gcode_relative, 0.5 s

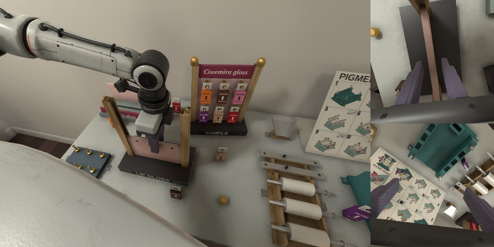R 509 -480 329, 28 19 -94, -70 71 -7, 128. L 356 251 126, -3 9 -100, 97 26 0, 36. Base. Head 28 49. Camera 139 37 556, 58 31 -75, 47 -88 0

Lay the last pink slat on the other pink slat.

T2 G91 G1 X8.2 Y11.9 Z36.0
